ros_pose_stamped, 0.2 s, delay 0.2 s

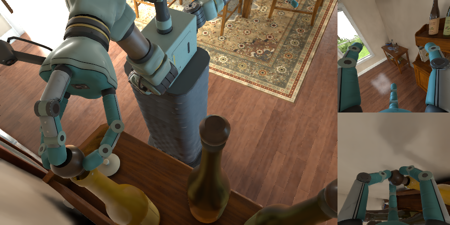R 357 -645 1810, 46 -86 -21, -10 18 -98, 28, tips 0 -15 144, 23 9 146, -24 10 146. L 454 193 1569, 87 -48 -10, -45 -87 21, 142, tips 0 82 147, 71 -41 147, -71 -41 147. Camera 537 -654 2057, -36 40 -84, 85 52 -11
right_pose: {position: {x: 0.3566, y: -0.6450, z: 1.8104}, orientation: {x: -0.188, y: 0.754, z: -0.611, w: 0.153}}
right_gripper: {position: 0.0283}
right_thumb: {thumb_x: 0.0000, thumb_y: -0.0153, thumb_z: 0.1440}
right_index: {index_x: 0.0231, index_y: 0.0094, index_z: 0.1459}
right_middle: {middle_x: -0.0241, middle_y: 0.0105, middle_z: 0.1464}
left_pose: {position: {x: 0.4538, y: 0.1928, z: 1.5693}, orientation: {x: 0.734, y: -0.105, z: 0.629, w: 0.234}}
left_gripper: {position: 0.1421}
left_thumb: {thumb_x: 0.0000, thumb_y: 0.0820, thumb_z: 0.1466}
left_index: {index_x: 0.0711, index_y: -0.0410, index_z: 0.1465}
left_middle: {middle_x: -0.0711, middle_y: -0.0410, middle_z: 0.1465}

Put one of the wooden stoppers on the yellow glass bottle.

right_pose: {position: {x: 0.3551, y: -0.6452, z: 1.8075}, orientation: {x: -0.187, y: 0.755, z: -0.610, w: 0.154}}
right_gripper: {position: 0.0133}
right_thumb: {thumb_x: 0.0000, thumb_y: -0.0133, thumb_z: 0.1437}
right_index: {index_x: 0.0082, index_y: 0.0070, index_z: 0.1400}
right_middle: {middle_x: -0.0083, middle_y: 0.0073, middle_z: 0.1413}
left_pose: {position: {x: 0.4536, y: 0.1928, z: 1.5693}, orientation: {x: 0.733, y: -0.106, z: 0.629, w: 0.234}}
